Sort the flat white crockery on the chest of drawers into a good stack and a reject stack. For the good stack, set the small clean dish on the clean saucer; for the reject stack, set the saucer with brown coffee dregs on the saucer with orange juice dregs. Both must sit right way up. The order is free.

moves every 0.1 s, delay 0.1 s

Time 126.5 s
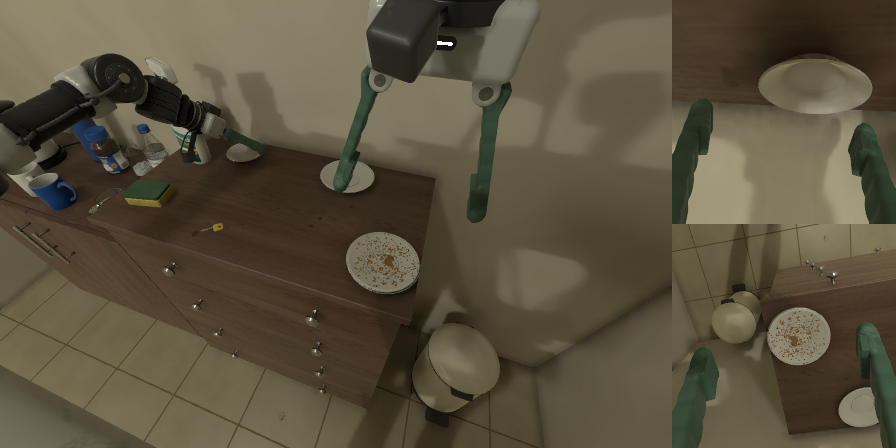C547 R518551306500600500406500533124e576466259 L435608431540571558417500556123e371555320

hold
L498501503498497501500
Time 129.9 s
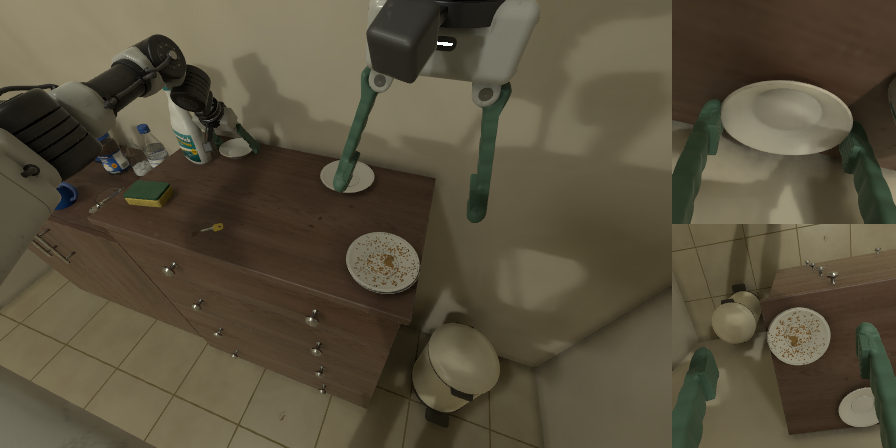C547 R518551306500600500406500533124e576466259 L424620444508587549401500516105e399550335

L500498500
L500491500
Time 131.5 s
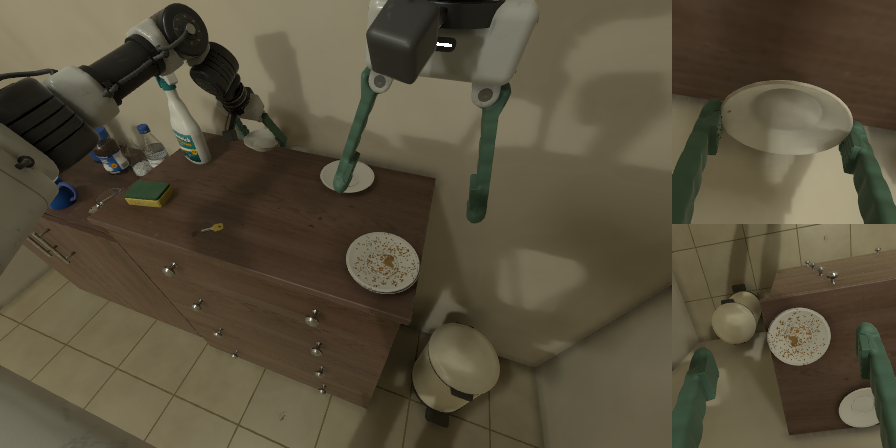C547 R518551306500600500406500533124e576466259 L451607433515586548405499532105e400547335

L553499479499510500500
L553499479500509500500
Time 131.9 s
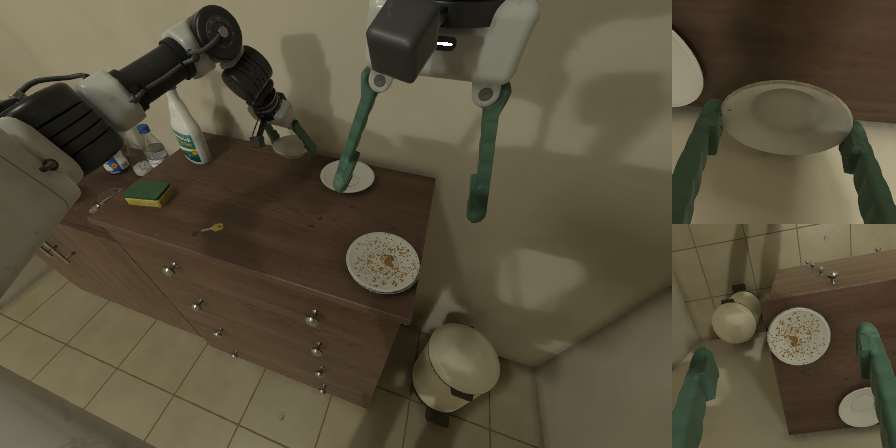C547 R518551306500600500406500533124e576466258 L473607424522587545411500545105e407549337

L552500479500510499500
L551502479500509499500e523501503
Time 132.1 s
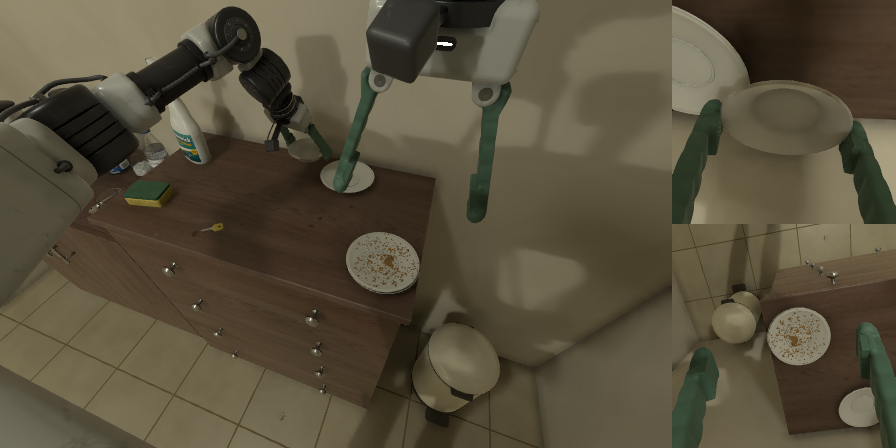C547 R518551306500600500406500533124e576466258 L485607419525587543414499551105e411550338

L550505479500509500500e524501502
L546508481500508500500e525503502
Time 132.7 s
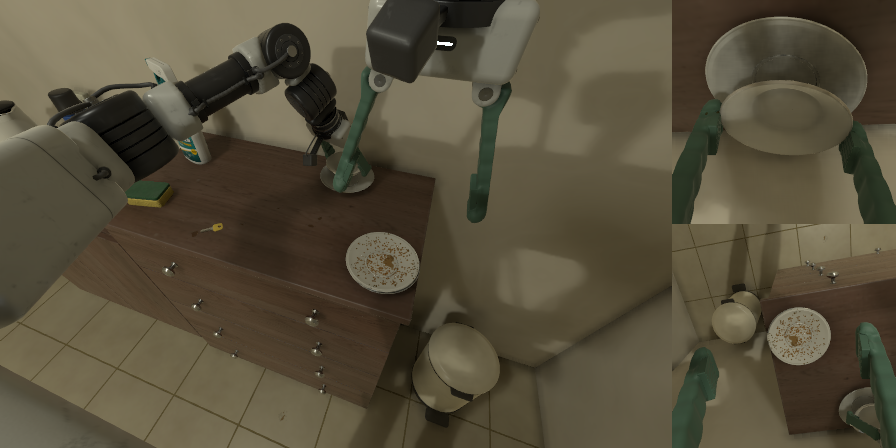C547 R518551306500600500406500533124e576466258 L509611409531587539422500563105e425552339

hold
hold
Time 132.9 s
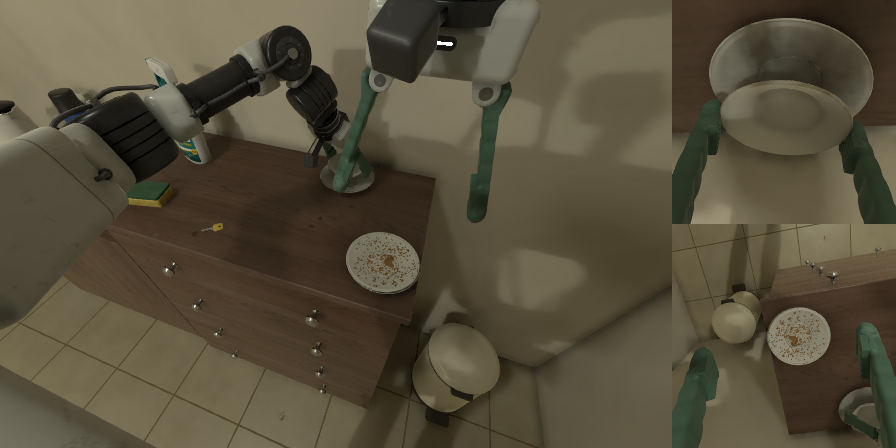C547 R518551306500600500406500533124e576466258 L509611409532587539423500563105e425553339

L500507500
L500515500
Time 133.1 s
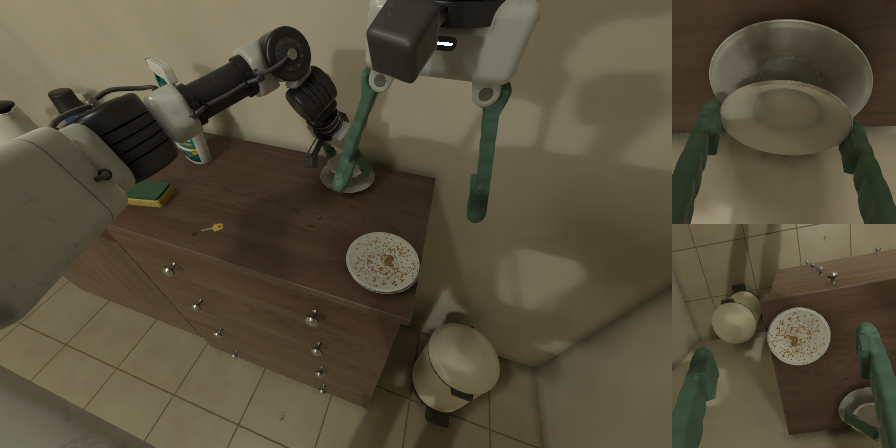C547 R518551306500600500406500533124e576466258 L509611409532586539423500563105e425553339

L500517500
L499513501
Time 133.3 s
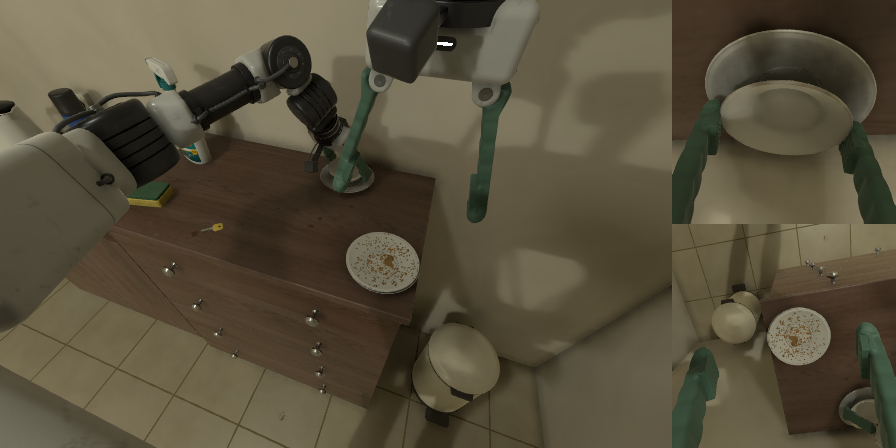C547 R518551306500600500406500533124e576466259 L509615409532587539423500563105e425554339

L499507500
L500502499
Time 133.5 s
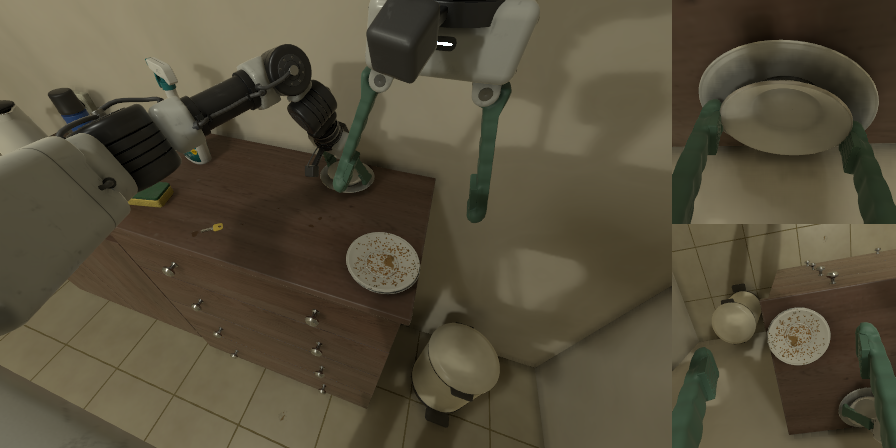C547 R518551306500600500406500533124e576466258 L509618409532586539423500563105e425557338

hold
hold
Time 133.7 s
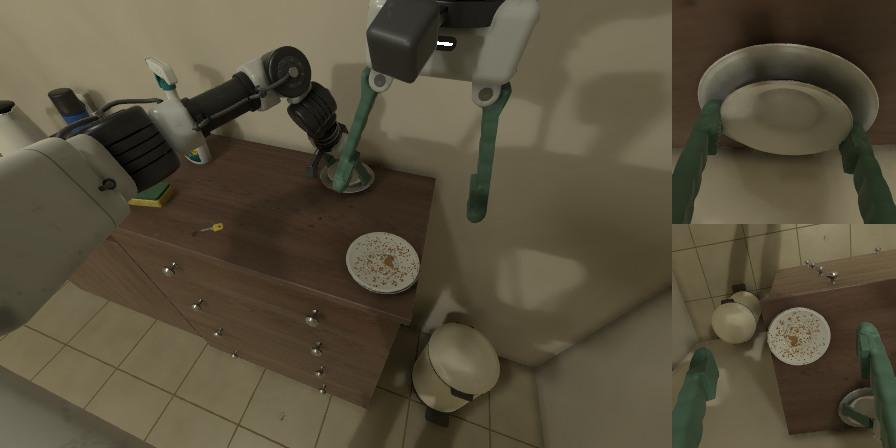C547 R518551306500600500406500533124e576466259 L509618409532586539423500563105e425557338

L500500500500500500515
hold
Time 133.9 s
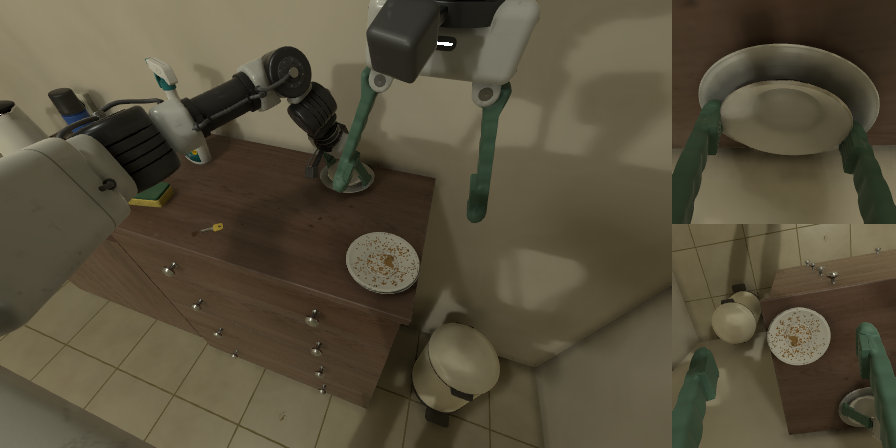C547 R518551306500600500406500533124e576466258 L509618409532586539423500563105e425557338

hold
hold
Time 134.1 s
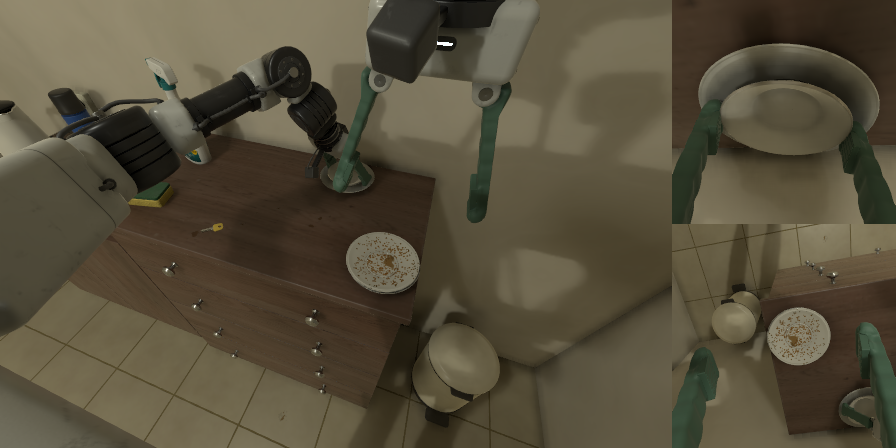C547 R518551306500600500406500533124e576466259 L509618409532586539423500563113e425557338

hold
hold
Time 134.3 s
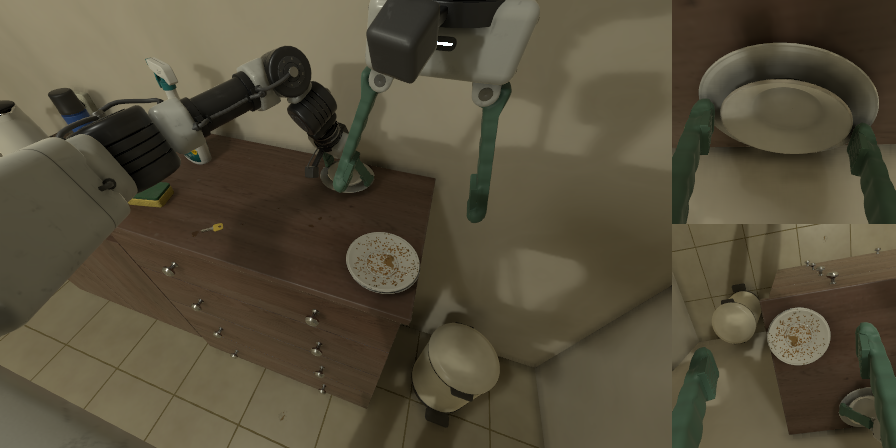C547 R518551306500600500406500533124e576466259 L509618409532586539423500563120e425557338

L500500500
L500492500
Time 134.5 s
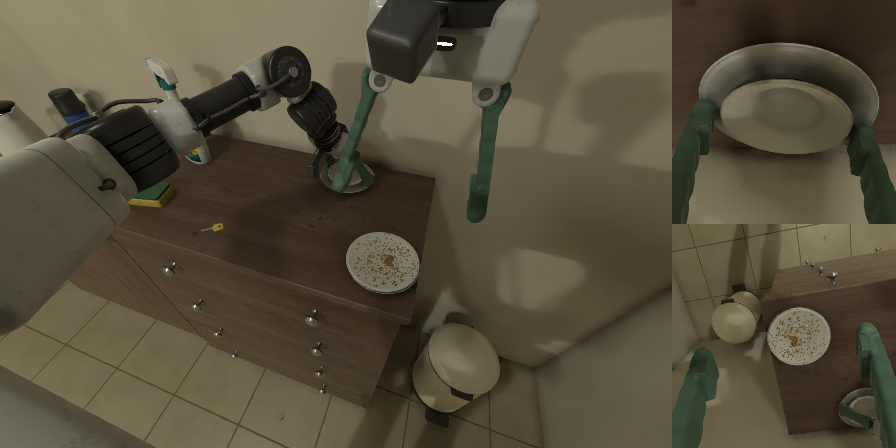C547 R518551306500600500406500533124e576466259 L509618409532586539423500563120e425557338

L499483499500500500503
L492473491e490484502
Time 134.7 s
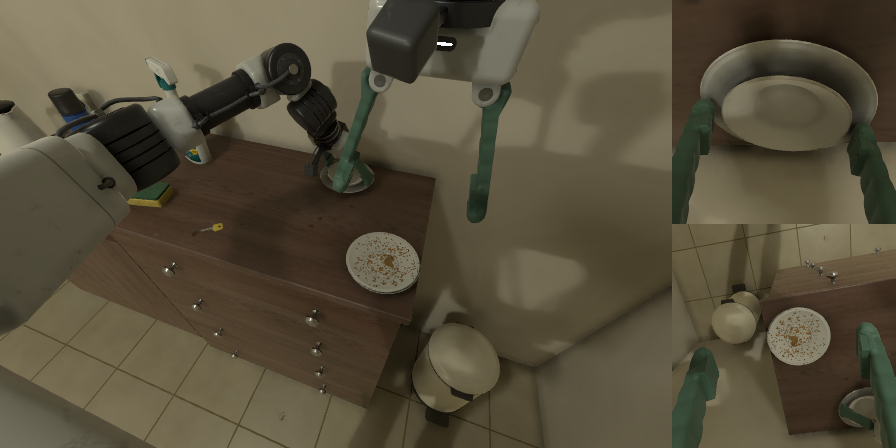C547 R518551306500600500406500533124e576466258 L509615409532586539423500563121e425555338

L485470482e478477502
L479469476e469470501
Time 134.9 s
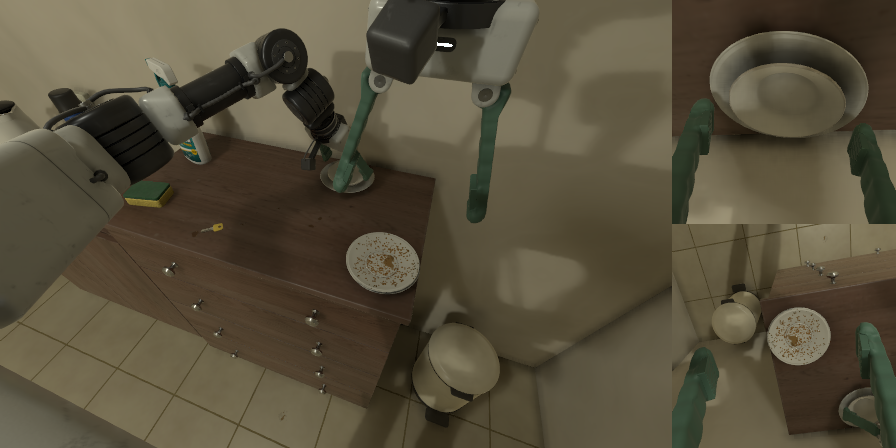C547 R518551306500600500406500533124e576466259 L507610406532586539423500563123e423554339

L477471472e466467499
L477472473e469466497
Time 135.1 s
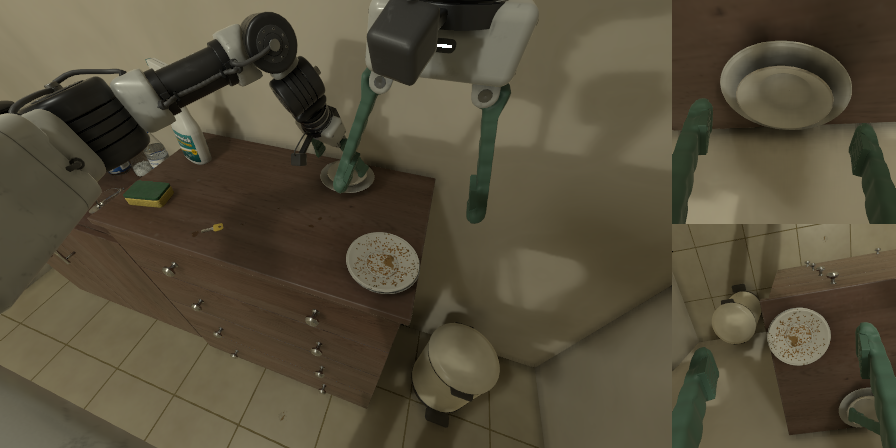C547 R518551306500600500406500533124e576466259 L502604401532586540422500563123e416548339

L479476475e472468495
L485481481e479472495
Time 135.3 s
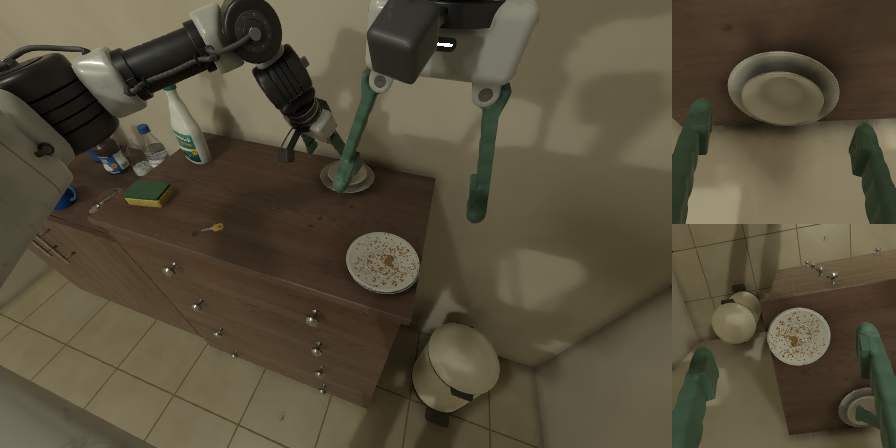C547 R518551306500600500406500533124e576466259 L498598396532586540422500563123e409541338

L490488486e487479496
L495494493e495487498
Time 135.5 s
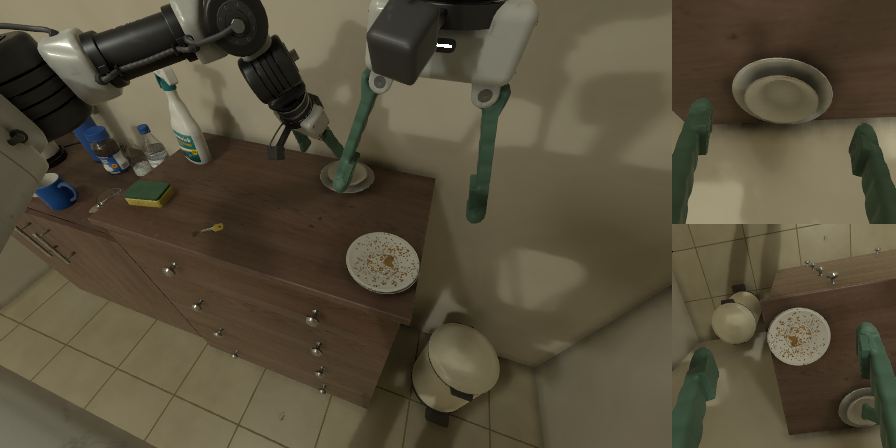C547 R518551306500600500406500533124e576466259 L495594392532586540422500563123e404535337

Le498494499
hold
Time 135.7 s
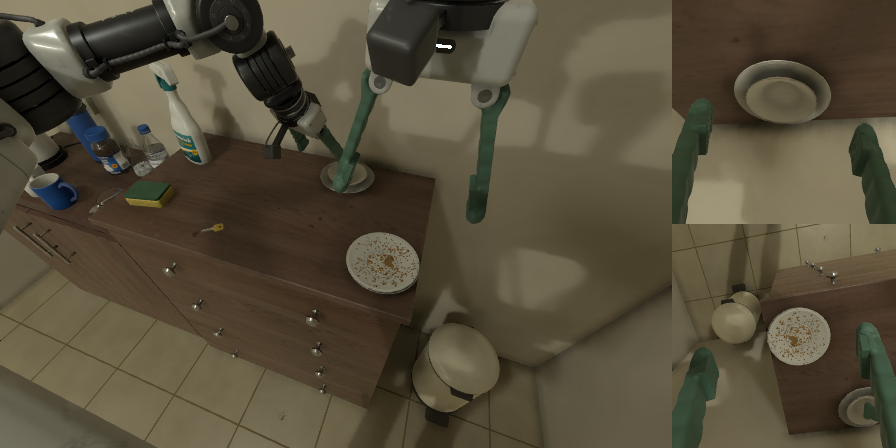C547 R518551306500600500406500533124e576466259 L494593391532586539422500563123e402532337

hold
L500500500
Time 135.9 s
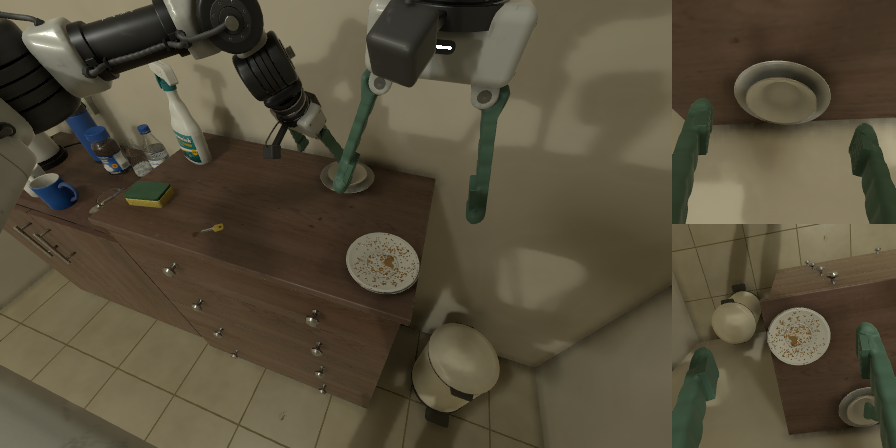C547 R518551306500600500406500533124e576466259 L494594391532586539423500563123e402532336

hold
hold
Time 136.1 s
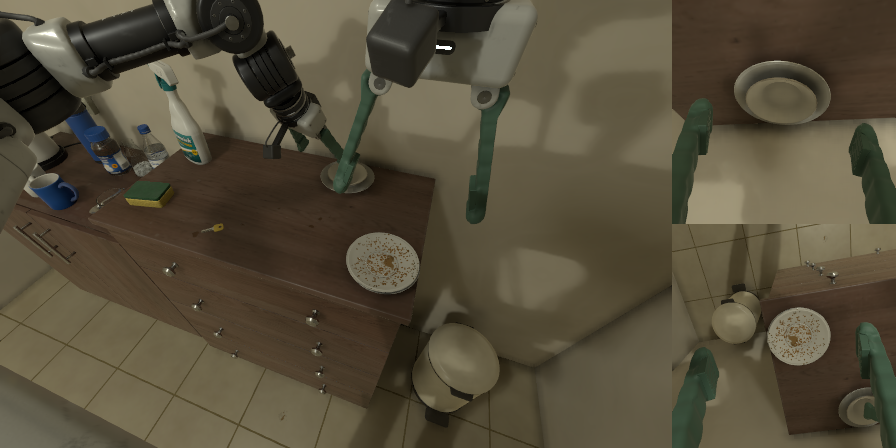C547 R518551306500600500406500533124e576466259 L494594391532586539423500563123e402532336

hold
hold
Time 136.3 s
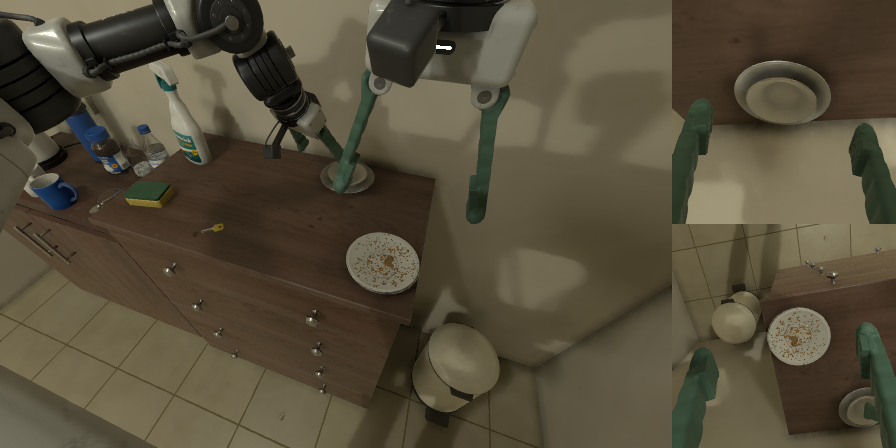C547 R518551306500600500406500533124e576466259 L494594391532586539423500563123e402532336

hold
hold
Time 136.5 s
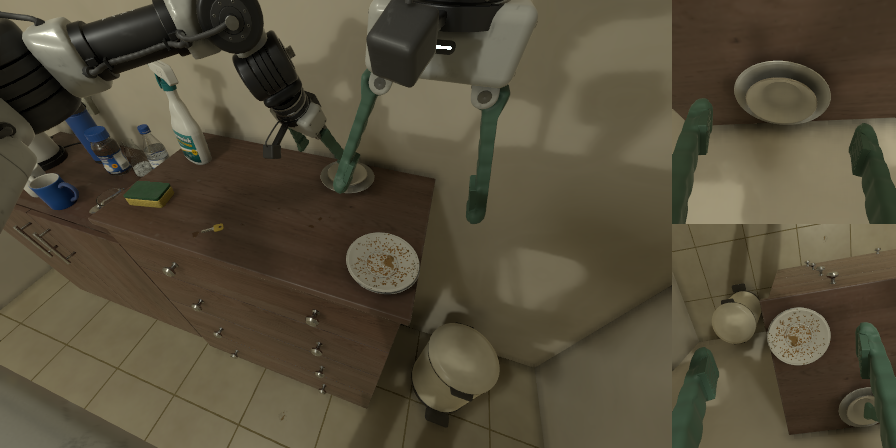C547 R518551306500600500406500533124e576466259 L494594391532586539423500563123e402532336

hold
hold
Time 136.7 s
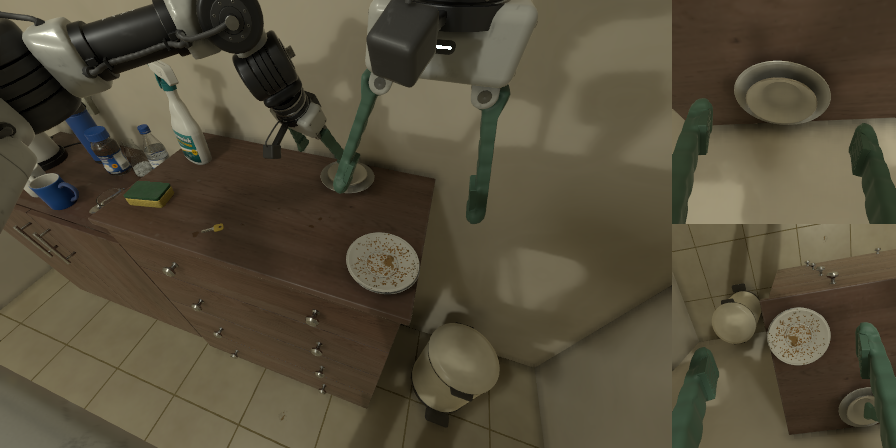C547 R518551306500600500406500533124e576466259 L494594391532586539423500563123e402532337

hold
hold
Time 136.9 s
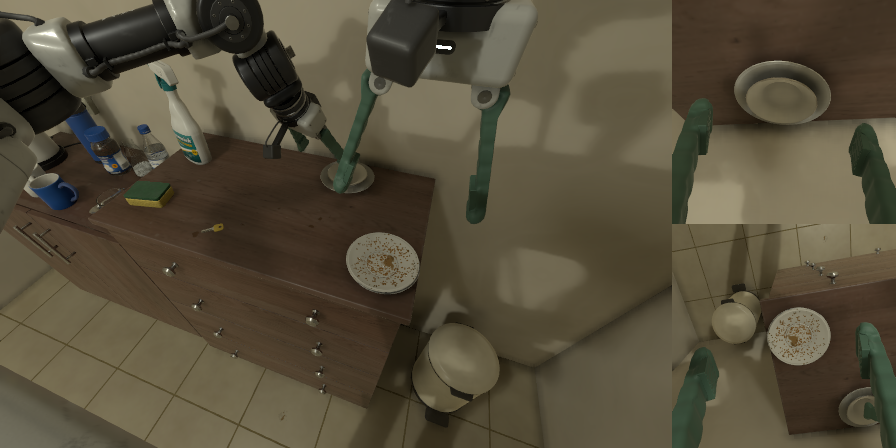C547 R518551306500600500406500533124e576466259 L494594391532586539423500563123e402532336

hold
hold
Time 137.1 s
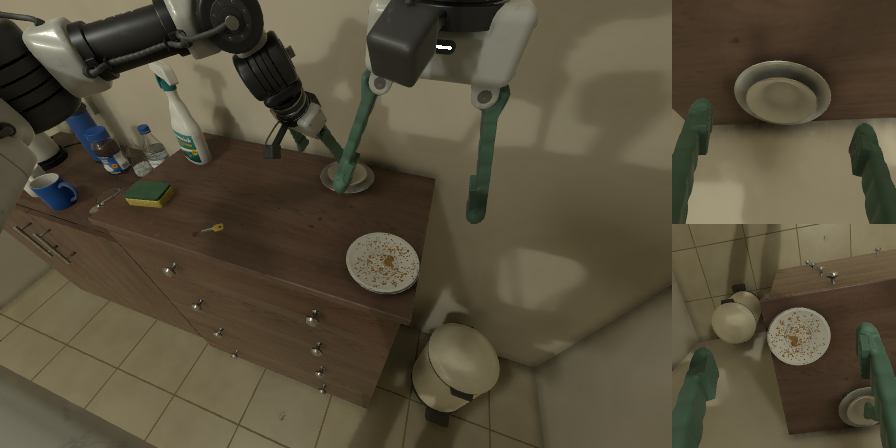C547 R518551306500600500406500533124e576466259 L494594391532586539423500563123e402532336

done
